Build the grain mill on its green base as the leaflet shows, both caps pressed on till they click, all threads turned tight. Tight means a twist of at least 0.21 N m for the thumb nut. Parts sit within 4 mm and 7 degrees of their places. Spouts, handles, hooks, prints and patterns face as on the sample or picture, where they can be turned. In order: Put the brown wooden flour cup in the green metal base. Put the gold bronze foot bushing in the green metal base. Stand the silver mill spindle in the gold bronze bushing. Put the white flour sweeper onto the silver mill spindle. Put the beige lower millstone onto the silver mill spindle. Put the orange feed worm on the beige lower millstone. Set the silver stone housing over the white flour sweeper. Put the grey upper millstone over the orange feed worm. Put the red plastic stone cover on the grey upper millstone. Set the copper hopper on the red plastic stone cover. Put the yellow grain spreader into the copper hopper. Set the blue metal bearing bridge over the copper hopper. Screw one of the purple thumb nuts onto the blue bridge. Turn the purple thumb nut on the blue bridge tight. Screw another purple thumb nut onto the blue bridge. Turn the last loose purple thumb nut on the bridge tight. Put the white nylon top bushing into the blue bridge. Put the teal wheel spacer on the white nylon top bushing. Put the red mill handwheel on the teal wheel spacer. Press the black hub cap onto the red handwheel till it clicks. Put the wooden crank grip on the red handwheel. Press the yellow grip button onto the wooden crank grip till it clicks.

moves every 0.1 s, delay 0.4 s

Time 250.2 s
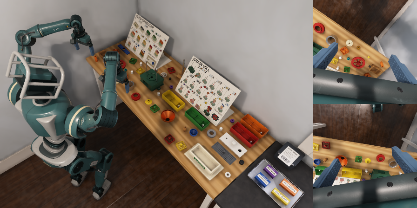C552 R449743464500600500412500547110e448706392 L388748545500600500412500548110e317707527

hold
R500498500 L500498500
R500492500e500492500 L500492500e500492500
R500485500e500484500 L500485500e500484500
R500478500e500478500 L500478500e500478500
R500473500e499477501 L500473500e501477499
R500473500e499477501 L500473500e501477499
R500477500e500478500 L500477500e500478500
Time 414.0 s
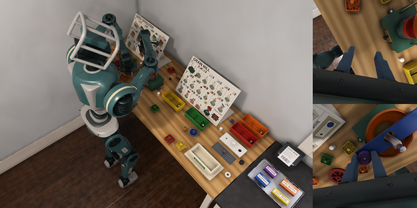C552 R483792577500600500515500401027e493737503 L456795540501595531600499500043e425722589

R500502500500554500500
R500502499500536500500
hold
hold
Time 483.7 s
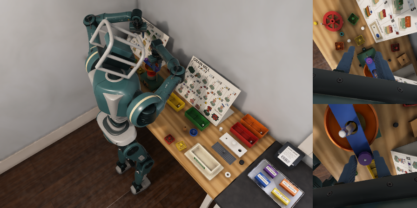C552 R502793553500600500582500557036e531736484 L472754592500595532600500501043e399718580

R500500500500445500500
R500500500500448500464
R500500500500466500500
R500500500500490500500
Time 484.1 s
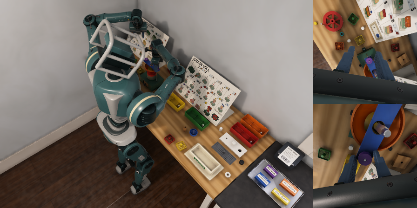C552 R503793553500600500517500599036e531736484 L472754592500595532600500501043e399718580

R500500500499520500500
R500500500500543500500
R500500500500554500500
R500500500500556500500e499504501
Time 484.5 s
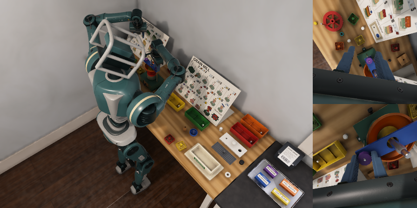C552 R503793553500600500460499592027e531736484 L472754592500595532600500501043e399718580

R500500500500556500500
R500500500500556500500
R500500500500556500500
R500500500500556500500
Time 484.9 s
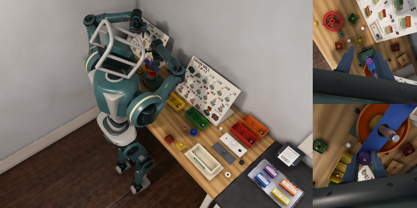C552 R503793553500600500517500599027e531736484 L472754592500595532600500501043e399718580

R500500500500556500500
R500500500500556500500
R500500500500556500500
R500500500501556500500
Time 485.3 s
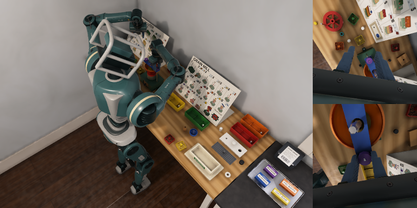C552 R502793553500600500582500557027e531737484 L472754592500595532600500501043e399718580

R500500500501556500500
R500500500500556500500
R500500500500556500500
R500500500500556500500
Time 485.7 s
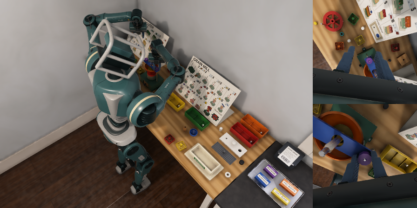C552 R502793553500600500596500471027e531737484 L472754592500595532600500501043e399718580

R500500500500556500500
R501500500501556500500
R501500500501556500500
R501500500501556500500
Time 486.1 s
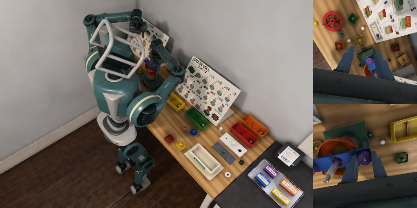C552 R502793553500600500546500411027e531737484 L472754592500595532600500501043e399718580

R501500500500557500500
R500500500500491500500
hold
hold
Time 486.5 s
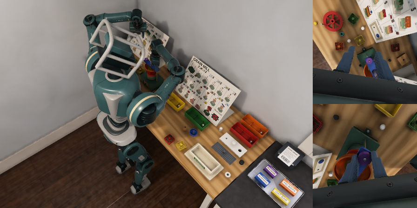C552 R502793553500600500469500405027e531737484 L472754592500595532600500501043e399718580

hold
hold
R499500500500504500500
R499500500500508500500
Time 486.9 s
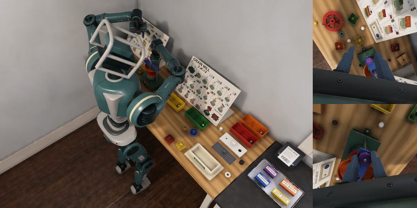C552 R503793553500600500477500403026e531737484 L472754592500595532600500501043e399718580

R499500500500507500500
hold
hold
R499500500500519500500
R499500500500534500500
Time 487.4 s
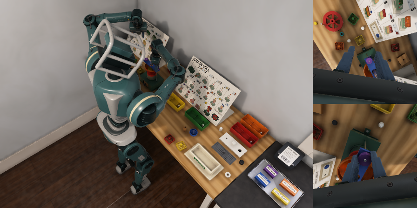C552 R503793553500600500471500404026e531737484 L472754592500595532600500501043e399718580

R499500500501528500500
hold
hold
hold
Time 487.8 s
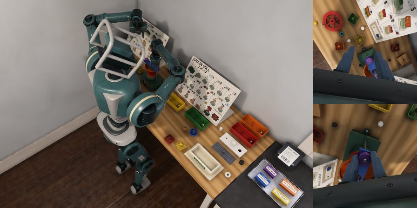C552 R503793553500600500462500408026e531737484 L472754592500595532600500501043e399718580

R499500501500502500510
hold
R500500500500501500500
hold
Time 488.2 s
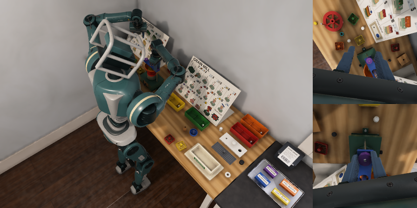C552 R503793553500600500441500419026e531737484 L472754592500595532600500501043e399718580

hold
R500500500
hold
hold
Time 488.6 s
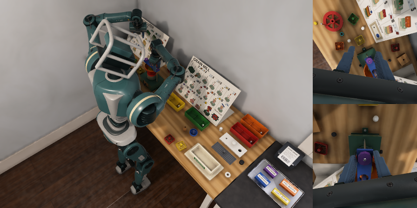C552 R502793553500600500440500420036e531737484 L472754592500595532600500501043e399718580

R500488500 L506500505
R501475498500500500515 L512500510
R506467490500501500500 L519500516
R514468477499502499500 L522500519
R524479461498503499500 L520500517
R531492449498504498500 L514500512
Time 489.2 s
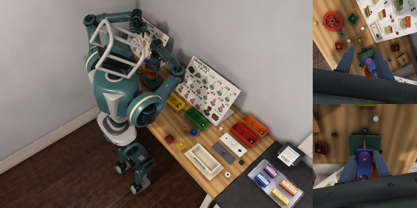C552 R502792553500600500440500420036e531736484 L473754593500595532600500501043e399718581

R535499442497505498500 L507500507
R536500441497506498500
R536501441497505498500 L500500500
R535501441497505498500
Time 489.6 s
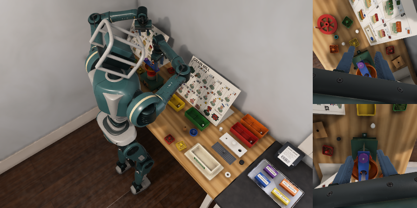C552 R509779541502600499438500422051e545729473 L481754600500595531600500501043e408716582

R535501440496505497500
R536501440496505497500
R536501441497505498500
R536501441497505498500
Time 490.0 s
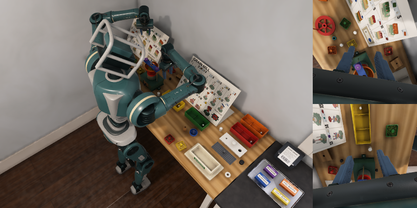C552 R524779517505600496432500426051e560729452 L483754601500595531600500501043e409716582

R536502441497505498500
R536505441496505497500
R535509442496506498500
R534513442497506498500
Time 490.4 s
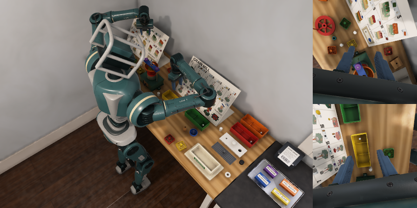C552 R537779496508599492428500431051e566729433 L483754601500595531600500501043e409716582

R534517443497505498500
R533521444497504498500
R532525446496504498500
R532527447497505498500
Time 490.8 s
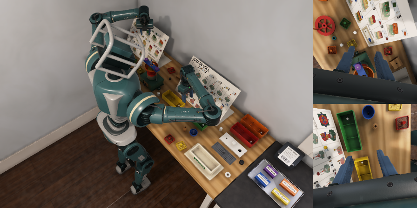C552 R551781472510599488423500437051e567731407 L483754601500595531600500501043e409716582

R532528448497505498500
R532528447497505498500
R532528448497505498500
R532528448497504498500
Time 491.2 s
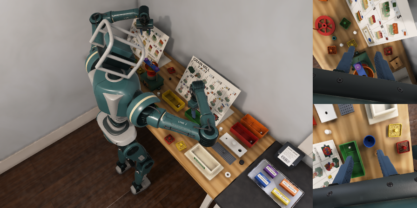C552 R566791446512598483418500443051e557736378 L483754601500595531600500501043e409716582

R532528447497504498500
R532527447497505498500
R531527447497505498500
R531528448497504498500
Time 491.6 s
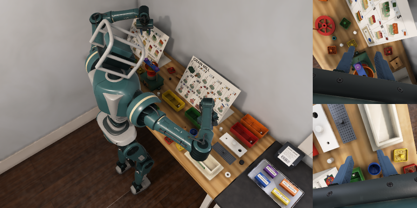C552 R578801427512597479414499448051e549737368 L483754601500595531600500501043e409716582

R531527449498504498500
R529525453498504498500
R523519463498504498500
R516513476
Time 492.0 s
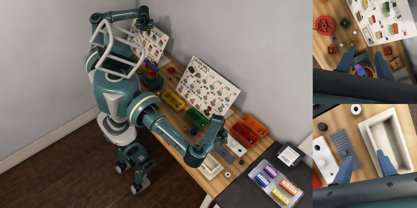C552 R591813405513596474411499454051e543737361 L483754601500595531600500501043e409716582

R508507489499501499500
hold
R500500500
hold
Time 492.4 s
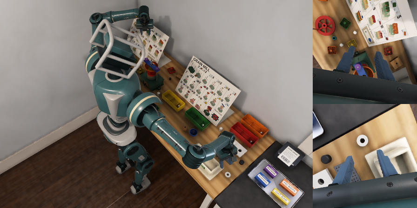C552 R603823385513594470408500460051e542738361 L483754601500595531600500501043e409716582

R500501499
R501510497
R502519494
R503524493
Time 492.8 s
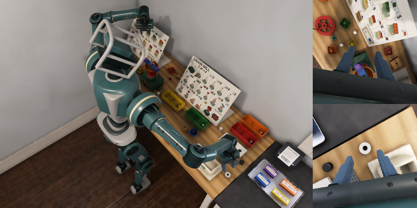C552 R605825382514594469408500460051e543738361 L483754601500595531600500501043e409716582

R504523493
R503520493
R502515495
R502507497
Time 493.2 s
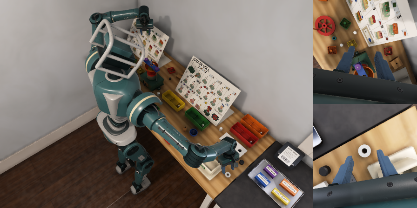C552 R606831380513594469408500461051e545740363 L483754601500595531600500501043e409716582

hold
R500500500
R500500500500500500460
R500500500500500500460
